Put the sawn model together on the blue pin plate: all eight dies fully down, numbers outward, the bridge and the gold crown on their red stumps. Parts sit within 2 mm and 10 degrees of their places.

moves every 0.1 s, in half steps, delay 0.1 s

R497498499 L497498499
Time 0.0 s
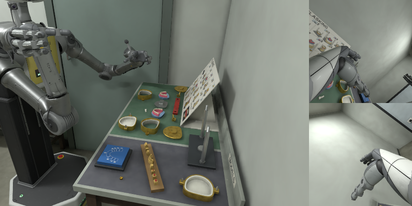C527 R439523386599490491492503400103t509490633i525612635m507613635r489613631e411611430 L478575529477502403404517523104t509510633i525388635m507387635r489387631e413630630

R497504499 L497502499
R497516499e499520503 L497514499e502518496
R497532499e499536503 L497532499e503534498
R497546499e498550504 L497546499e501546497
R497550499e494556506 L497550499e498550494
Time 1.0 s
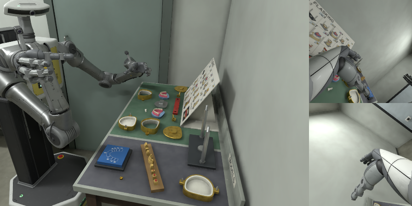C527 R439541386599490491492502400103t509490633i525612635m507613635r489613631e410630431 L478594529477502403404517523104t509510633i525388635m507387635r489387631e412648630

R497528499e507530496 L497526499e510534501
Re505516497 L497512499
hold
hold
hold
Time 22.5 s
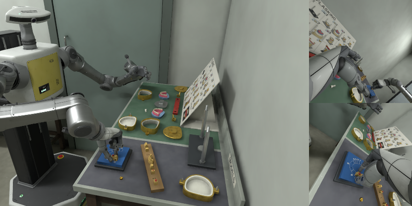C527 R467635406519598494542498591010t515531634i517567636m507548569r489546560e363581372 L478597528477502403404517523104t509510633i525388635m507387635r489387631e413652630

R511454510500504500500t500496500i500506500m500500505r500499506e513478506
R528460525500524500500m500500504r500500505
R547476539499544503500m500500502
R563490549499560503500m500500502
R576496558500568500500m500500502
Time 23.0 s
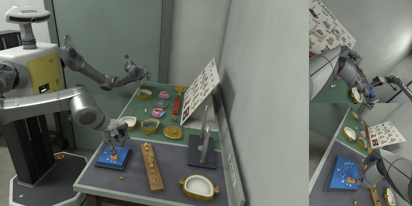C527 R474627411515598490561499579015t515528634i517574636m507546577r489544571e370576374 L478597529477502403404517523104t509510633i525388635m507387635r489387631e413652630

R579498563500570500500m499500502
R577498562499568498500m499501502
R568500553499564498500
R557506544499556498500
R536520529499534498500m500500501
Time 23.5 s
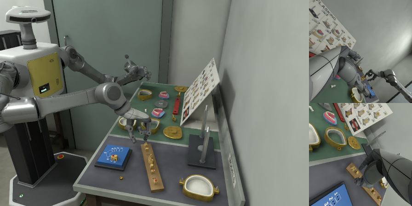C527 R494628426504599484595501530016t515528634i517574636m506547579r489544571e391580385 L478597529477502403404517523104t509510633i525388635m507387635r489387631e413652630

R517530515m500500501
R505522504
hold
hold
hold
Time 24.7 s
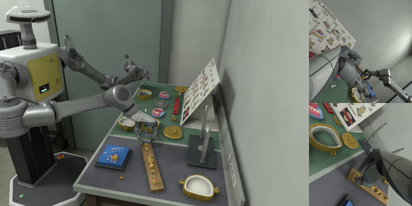C527 R497635429503598483598500520011t515531634i517570636m506547580r489544571e394584387 L478597529477502403404517523104t509510633i525388635m507387635r489387631e413652630

R498514501t500504500i500494500
R498508501t500504500i500494500
Rt501504500i501493500
Rt501504500i501494500
Rt500501500i501497499
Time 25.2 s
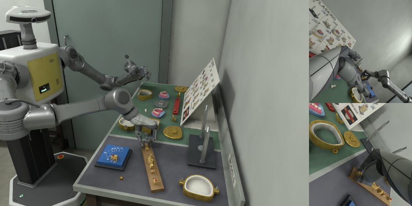C527 R497638429503598483598500521002t516536635i517562637m506547580r489544571e394586387 L478597529477502403404517523104t509510633i525388635m507387635r489387631e413652630

Rt501506498i501493497m500500499r500500499
Rt501510497i501490496m500500496r500500497
Rt501512496i501489496
Rt501513496i502488496r500500497
Rt501512496m500500497r500500497
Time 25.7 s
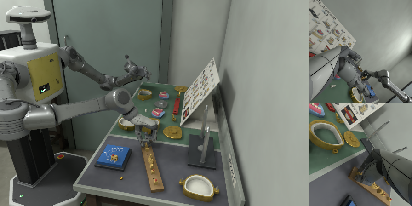C527 R497638429503598483598500521001t516537634i517561636m507547577r489544568e394586387 L478597529477502403404517523104t509510633i525388635m507387635r489387631e413652630

R497494499t501512496m500500497r500500497
R497478499t501511497m500500497r500500497
R494460499t501511497m500500497r500501497
R483444492499496498500e486464490
R464440481500486500500t501512496m500500497r500501497
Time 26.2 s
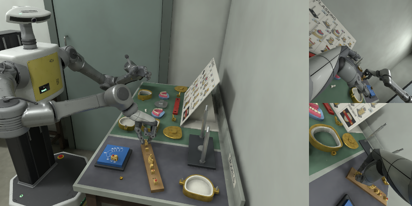C527 R496631428504598483598500522001t516537634i517561636m507547572r489545563e392582386 L478597529477502403404517523104t509510633i525388635m507387635r489387631e413652630

R435456464500466500500
R411480448500446500500t501512496m500500497r500501498
R396496439501436502500
R393500439501436502500t501511497m500501498
R402504445501442502500
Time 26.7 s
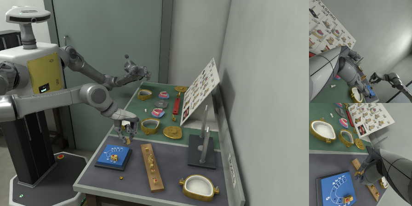C527 R474625415512598486577500563001t516537634i517561636m507548569r489546561e367574374 L478597528477502403404517523104t509510633i525388635m507387635r489387631e413652630

R417510454501450502500
R448526472502470503500t502512496m500501499r500501499
R475536488
R493526497501498502500
R497508499
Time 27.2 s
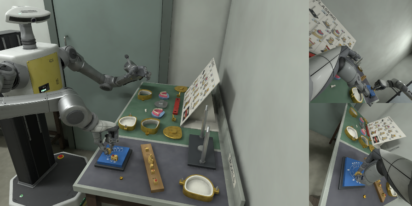C527 R462631409514598490560499580002t516537634i517561636m507549568r489547560e357574371 L478597528477502403404517523104t509510633i525388635m507387635r489387631e413652630

hold
hold
hold
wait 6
R501498502502502499500
R504498499502508496500
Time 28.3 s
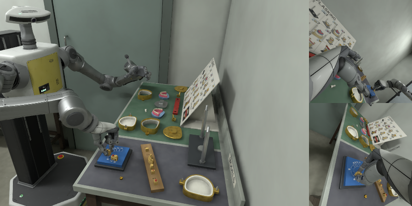C527 R462631408514598490560500580002t516537634i517561636m507549568r489547560e357574371 L478597528477502403404517523104t509510633i525388635m507387635r489387631e413652630

R505500497502508496500
R503502498
R503502501
R501502502
R498504501
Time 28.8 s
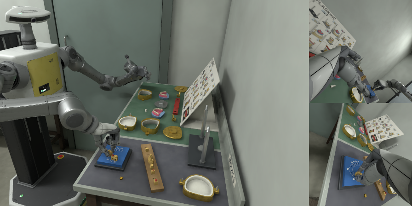C527 R464632408516598491564497577002t516537634i517561636m507549568r489547560e357575371 L478597528477502403404517523104t509510633i525388635m507387635r489387631e413652630

R498506501
R498508501
R498510501
R498508501
hold
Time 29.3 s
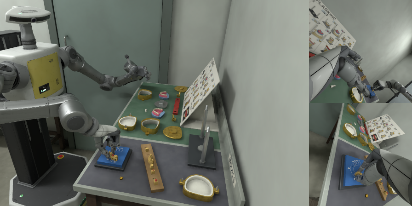C527 R464635408516598491564497577002t516537634i517561636m507549568r489547560e357576371 L478597528477502403404517523104t509510633i525388635m507387635r489387631e413652630

hold
hold
R497500502499502498500t501507498i501493498
Rt500501500i500499500
R498498501499500498500t500499500i500501500
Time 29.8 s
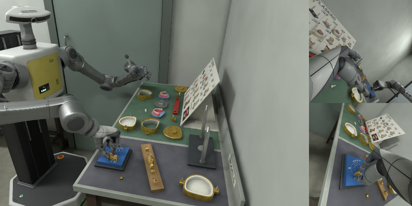C527 R464635408516598490564497577002t516537634i517561636m507549568r489547560e357576370 L478597528477502403404517523104t509510633i525388635m507387635r489387631e413652630

R498498501
Rt500499500i500501500
Ri500501500
Rt499496500i499504500
Rt499495500i499507500m500500503r500498504
Rt499496500m500498507r500499505
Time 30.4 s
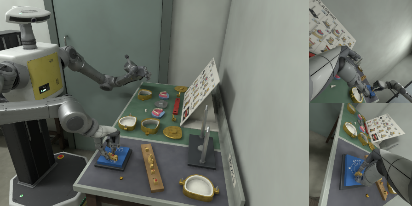C527 R464635408517598490564497577007t516533634i517564636m507549568r489547560e357576370 L478597528477502403404517523104t509510633i525388635m507387635r489387631e413652630

Rt500499500i500503500m500496507r500499506
R500494500i500501500m500499507r500499506
R506472501t500498500i500504499m500501504r500499505
R517452501499504498500t499497500m500501504r500498504
R547460503491524497500i499504500r500499503
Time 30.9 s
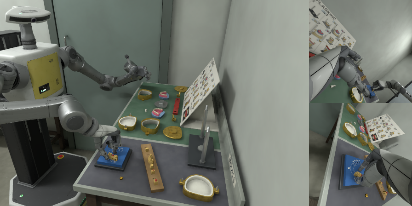C527 R465631408517598490564497577013t515530634i517571635m507547577r489545569e358575371 L478597528477502403404517523104t509510633i525388635m507387635r489387631e413652630

R582478504480546492500
R610492507475558488500m500500501e596516530
R623498508474562486500e618528545
R615500508473562484500e623538556
R598506507474556486500
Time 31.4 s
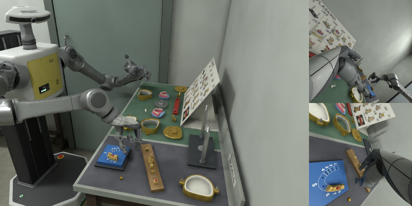C527 R490628407513593466591502541016t515528634i516574636m507547580r489544571e383579380 L478597528477502403404517523104t509510633i525388635m507387635r489387631e413652630

R561520505483534489500
R531530504
R509522499
hold
hold
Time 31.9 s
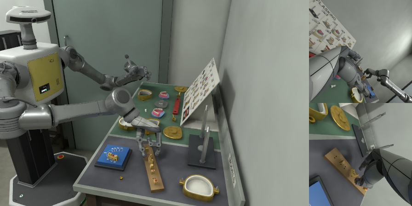C527 R502632408510589455598500521016t515528634i516574636m507547580r489544571e392585386 L478597529477502403404517523104t509510633i525388635m507387635r489387631e413652630

hold
hold
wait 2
R497508499t500504500i500495500
R499518498t501505500i501493500
R499522498t501505500
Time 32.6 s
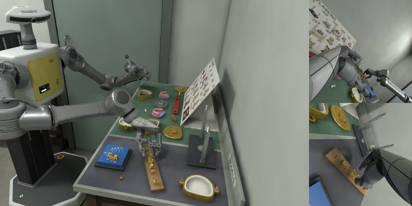C527 R502634408510588454598500521014t515529634i516572636m507547580r489544571e392586386 L478597529477502403404517523104t509510633i525388635m507387635r489387631e413652630

R497520499499502498500t501504500i501493500
R498514501t500504500i500494500
R498506501500500500500t500504500i500494500
R498502501t501504500i501493499
Rt500501500i500497499
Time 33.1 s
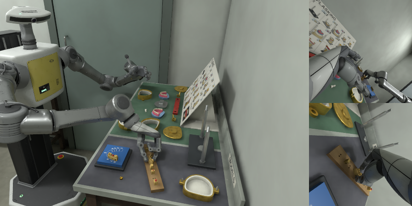C527 R502638407510588454598500520004t516535634i517563636m507547580r489544571e392588386 L478597529477502403404517523104t509510633i525388635m507387635r489387631e413652630

Rt500504499i501494498m500500499r500500499
Rt501509497i502490496m500500497r500500497
Rt501512496i502488496
Rt501511496m500500497r500500497
Rt501510497i501490497m500500497r500500497
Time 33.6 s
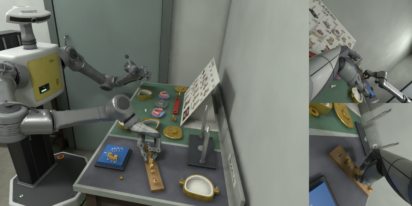C527 R502638407510588454598500521001t516536634i518561635m507547577r489544569e392588386 L478597529477502403404517523104t509510633i525388635m507387635r489387631e413652630

Rt500506498i501494498m500500497r500500497
R497494499t500504499i501495498m500500497r500500497
R497478499m500500497r500501497
R496460501t500505499
R479442504500502500500t500505499
